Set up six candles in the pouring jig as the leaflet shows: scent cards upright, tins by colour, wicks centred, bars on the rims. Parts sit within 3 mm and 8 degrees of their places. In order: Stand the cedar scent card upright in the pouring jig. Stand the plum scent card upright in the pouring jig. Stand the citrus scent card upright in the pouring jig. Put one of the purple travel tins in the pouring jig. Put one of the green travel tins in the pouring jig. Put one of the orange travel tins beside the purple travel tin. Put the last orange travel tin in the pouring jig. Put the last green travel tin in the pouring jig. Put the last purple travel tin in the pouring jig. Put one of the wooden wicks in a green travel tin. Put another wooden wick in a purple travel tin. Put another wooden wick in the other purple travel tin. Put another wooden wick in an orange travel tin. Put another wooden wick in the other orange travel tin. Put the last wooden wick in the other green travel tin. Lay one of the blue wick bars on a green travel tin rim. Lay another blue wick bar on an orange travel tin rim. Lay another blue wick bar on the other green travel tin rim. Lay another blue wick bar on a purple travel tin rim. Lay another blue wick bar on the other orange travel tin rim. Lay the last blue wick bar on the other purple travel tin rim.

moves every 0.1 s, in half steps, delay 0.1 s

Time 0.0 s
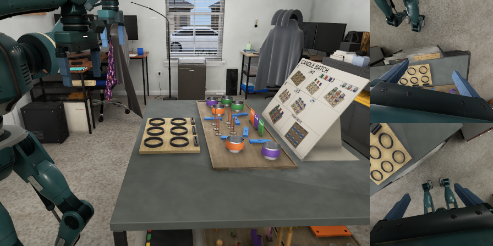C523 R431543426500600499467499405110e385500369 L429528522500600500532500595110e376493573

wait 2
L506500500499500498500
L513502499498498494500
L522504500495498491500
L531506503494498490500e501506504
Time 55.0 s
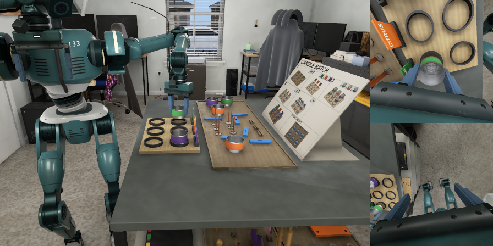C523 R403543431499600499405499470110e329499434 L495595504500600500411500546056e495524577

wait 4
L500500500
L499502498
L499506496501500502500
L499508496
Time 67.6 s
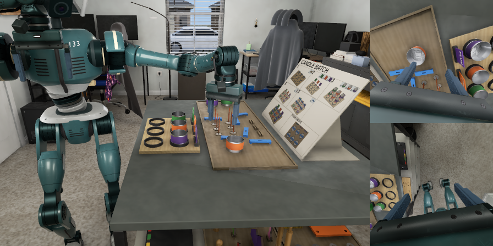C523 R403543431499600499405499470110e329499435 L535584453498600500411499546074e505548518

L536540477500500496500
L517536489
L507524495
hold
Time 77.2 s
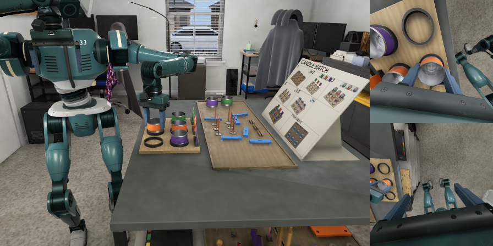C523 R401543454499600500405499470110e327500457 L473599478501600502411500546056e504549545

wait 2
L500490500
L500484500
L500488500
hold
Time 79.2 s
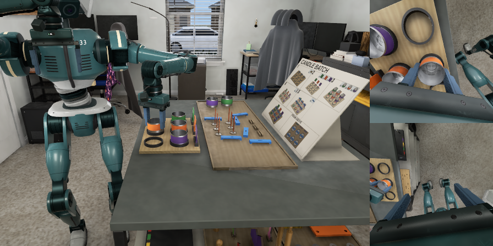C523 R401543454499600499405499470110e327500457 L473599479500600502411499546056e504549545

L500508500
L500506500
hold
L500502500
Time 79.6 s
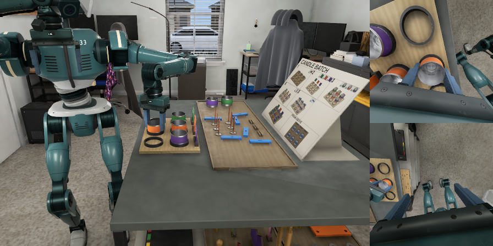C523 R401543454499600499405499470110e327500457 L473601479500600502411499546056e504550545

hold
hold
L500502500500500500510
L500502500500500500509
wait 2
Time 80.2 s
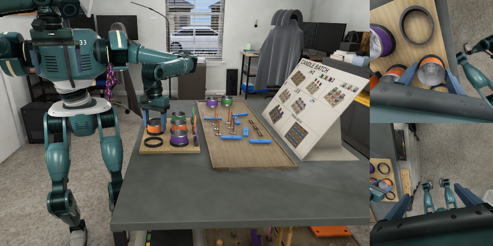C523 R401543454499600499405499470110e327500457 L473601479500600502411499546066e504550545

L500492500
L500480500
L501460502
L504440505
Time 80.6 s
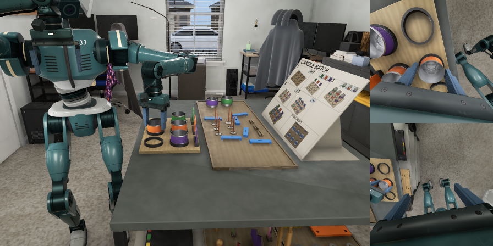C523 R401543454499600499405499470110e327500457 L473598479500600502411499546065e504549545

L518434519500500500509
L540442543
L559462563
L567482575
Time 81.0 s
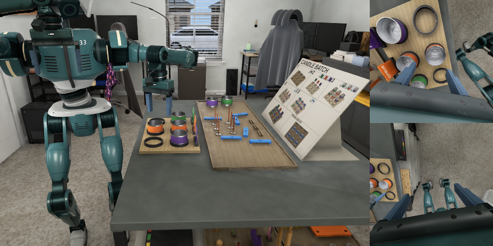C523 R401543454499600500405499470110e327500457 L478586485500600501411499546074e505545550

L573496579
L574500581
L573500579
L573500579500498500500
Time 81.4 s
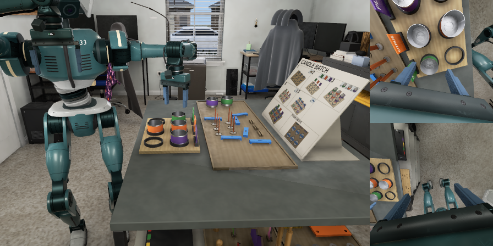C523 R401543454499600500405499470110e327500457 L494584502500600501411499546074e505540572

L573500579
L574500581
L573502579e469482570
L574500581500500500500
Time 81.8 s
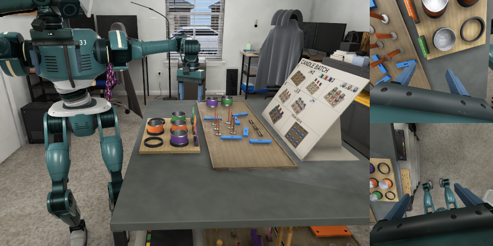C523 R401543454499600500405499470110e327500457 L509584519500600501411500546074e499533590

L573500579
L574500581
L573500579
L574500581500500500500e480494527
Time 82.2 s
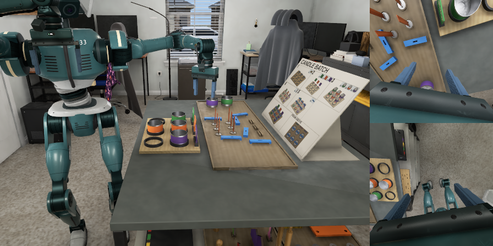C523 R401543454499600500405499470110e327500457 L525584536500600500411500546074e493530601

L573500579e484500521
L574500581e489500515
L571500580e493500509
L573500579
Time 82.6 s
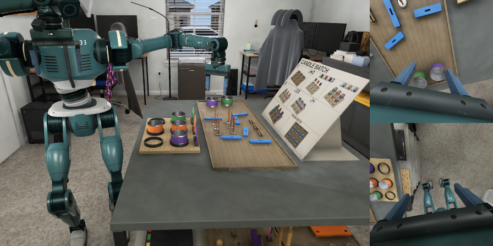C523 R401543454499600500405499470110e327500457 L541584553499600500411500546074e489529606

L566510571
L555528558
L539538541
L519538521
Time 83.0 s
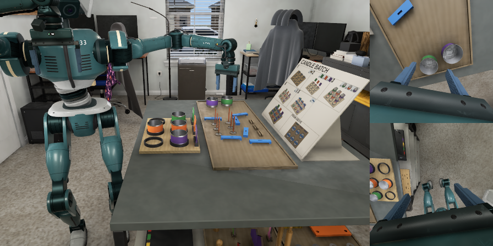C523 R401543454499600499405499470110e327500457 L554587567500600500411500546074e489529606

L504528505
hold
hold
L500500500
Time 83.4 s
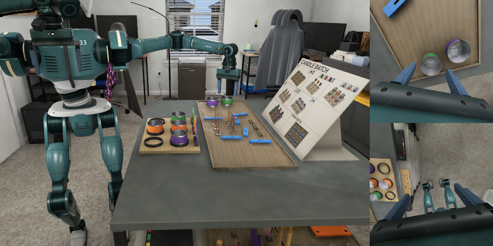C523 R401543454499600499405499470110e327500457 L555592569500600500411500546074e490530605

hold
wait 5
L503514501
L503528503
L503536501501500502500
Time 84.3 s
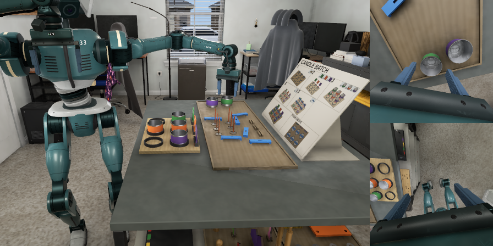C523 R401543454499600499405499470110e327500457 L555594569500600500411500546074e490530605

L500538500
L500532500
L500522500e502510499
hold
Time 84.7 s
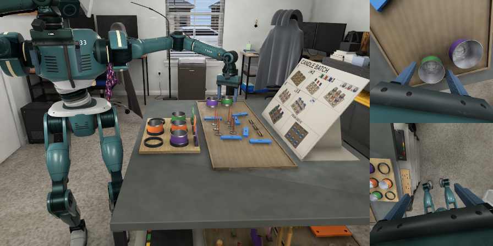C523 R401543454499600499405499470110e327500457 L555601569499600500411499546074e491531603

hold
L500500500
L500500500500500500473
hold
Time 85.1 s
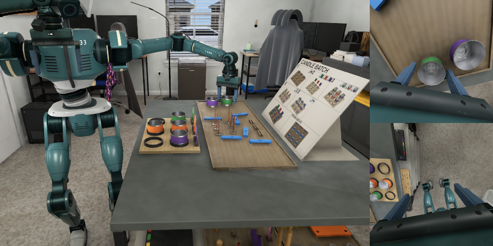C523 R401543454499600499405499470110e327500457 L555602569499600500411499546074e491532603

hold
hold
hold
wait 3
L500488500
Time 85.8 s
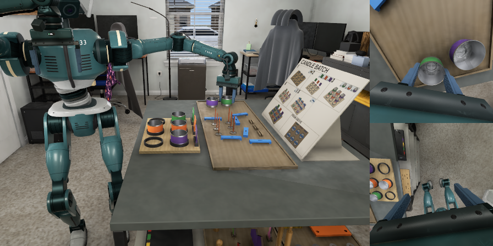C523 R401543454499600499405499470110e327500457 L555602569499600500411499546056e491532603

L500472500
L497450499
L489436494
L467438474
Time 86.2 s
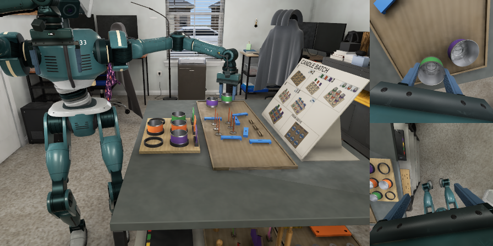C523 R401543454499600499405499470110e327500457 L555596569499600500411499546056e491531604

L443452453
L426474441500500500500e486498518
L418492437
L417498435
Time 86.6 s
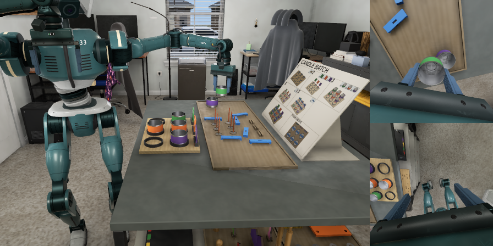C523 R401543454499600500405499470110e328500457 L544586560500600501411500546056e488529608

L417500433
L416500432
L417498433
L417498433e514510486
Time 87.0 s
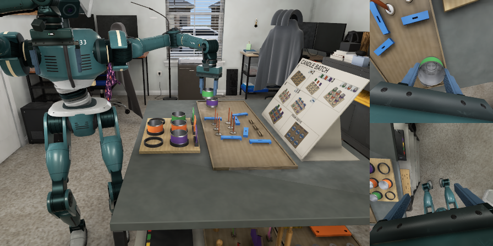C523 R401543454499600499405499470110e327500457 L527586546500600501411500546056e487528609

L416500432498500501500
L418498433
L417498433
L417498435
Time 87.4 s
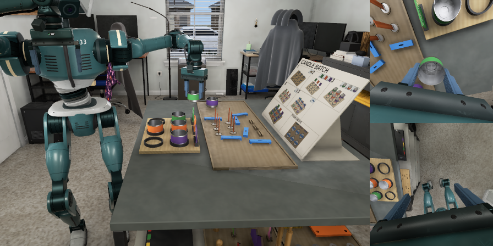C523 R401543454499600499405499470110e327500457 L509585532500600500411500545056e491529604

L415498434
L417498433
L417500433
L417502433
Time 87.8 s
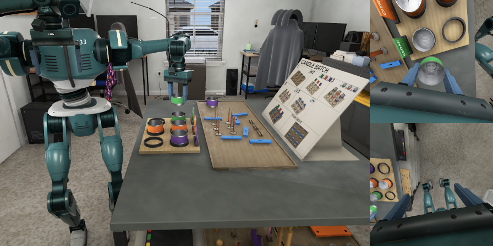C523 R401543454499600499405499470110e327500457 L491585518500600501411500546056e498532592

L420506437
L436526450
L454546464
L476550481
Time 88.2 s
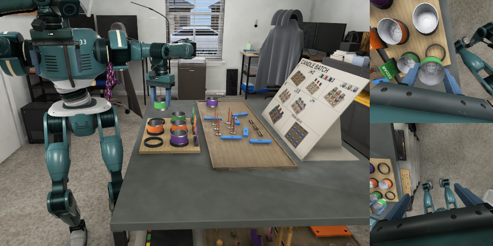C523 R401543454499600499405499470110e327500457 L475588505500600501411499545056e504539573

L493536494
L499520498
hold
hold
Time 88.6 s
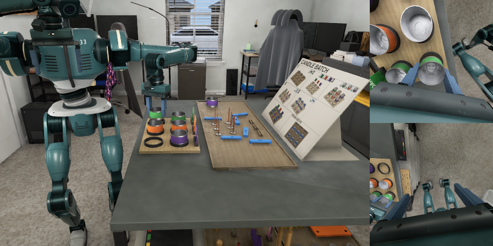C523 R401543454499600499405499470110e327500457 L472596503499600501411499545056e505542570

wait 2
L500502500
L500504500
L499506498
L499508498
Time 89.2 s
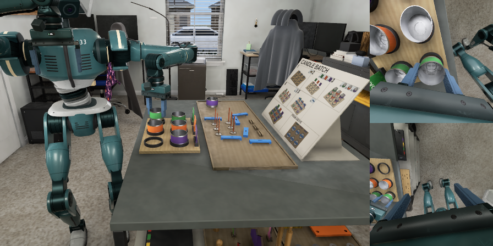C523 R401543454499600499405499470110e327500457 L472596502499600500411499545056e505542570

L498510501
L501512502
L501510502
L500510500
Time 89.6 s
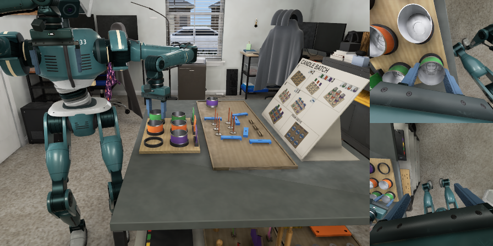C523 R401543454499600499405499470110e327500457 L472598502499600500411499545056e505542569

L499510498
L500512500
L500508500
hold
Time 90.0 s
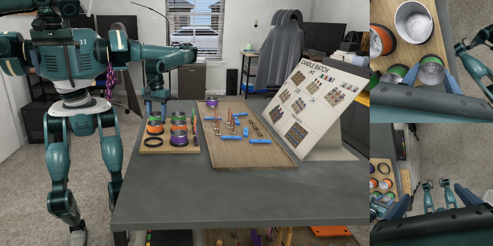C523 R401543454499600499405499470110e327500457 L472601502499600500411499545056e505543569

L500500500
hold
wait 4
L500500500500500500510
L500500500500500500509
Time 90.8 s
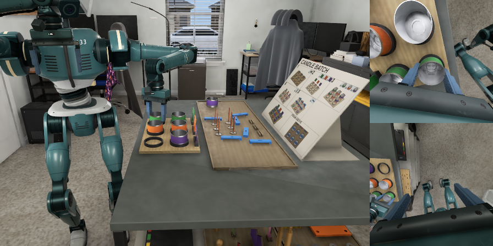C523 R401543454499600499405499470110e327500457 L472601502499600500411499545058e505543569

hold
hold
L500492500
L500480500
L503462503
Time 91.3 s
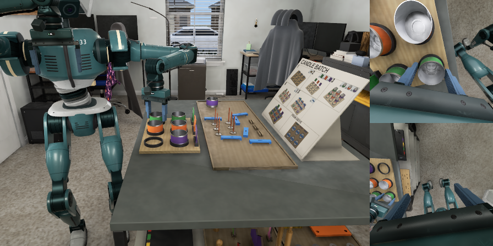C523 R401543454499600499405499470110e327500457 L472600502499600500411499545065e505542569

L507442506
L524438523500500500509
L548450546
L567470564
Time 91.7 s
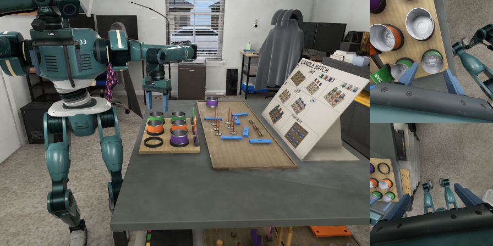C523 R401543454499600500405499470110e327500457 L474589504499600500411499545065e504540573

L575488572
L578496575
L578498575e454470586
L578498575
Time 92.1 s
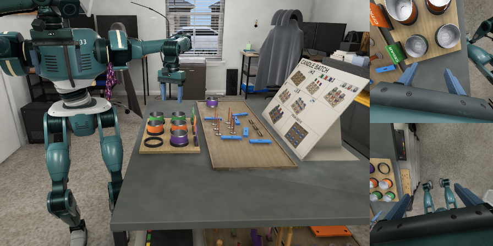C523 R401543454499600500405499470110e327500457 L489585519499600500411499546071e497531594

L577500573
L578500575
L578498575
L578498575e468492534
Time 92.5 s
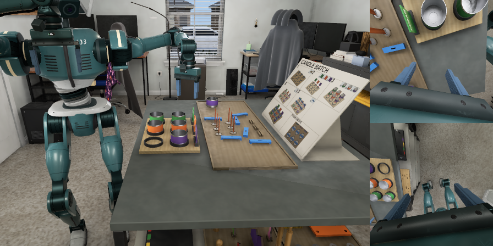C523 R401543454499600500405499470110e327500457 L506585535499600500411499546074e488526607

L578498575500502500500e474498527
L578498575e480500521
L578498575e489500511
L571508569e494502507
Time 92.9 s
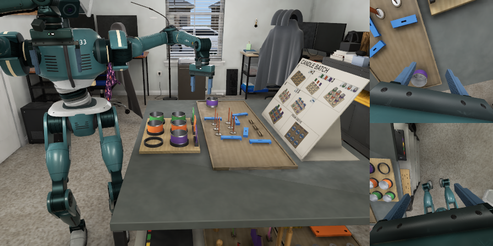C523 R401543454499600500405499470110e327500457 L522584551499600499411499546074e482524614

L559526554e499504503
L540538538e502506499
L520538518
L506528504
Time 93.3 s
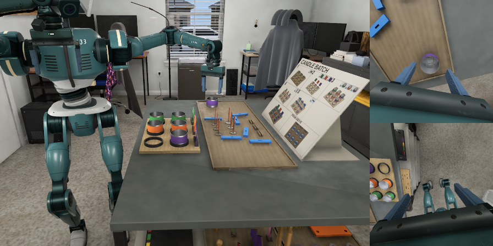C523 R401543454499600499405499470110e327500457 L535588563499600499411500546074e481525614

L500512500
hold
hold
hold
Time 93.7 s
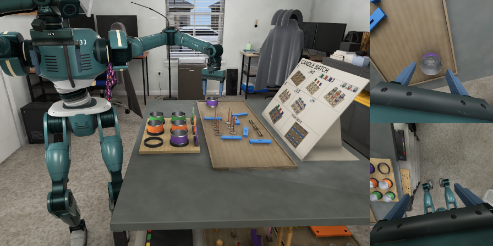C523 R401543454499600499405499470110e327500457 L536592564499600499411500546074e482526614

hold
L499512498502500499500
L499526498502498499500
L499536498
L500540500
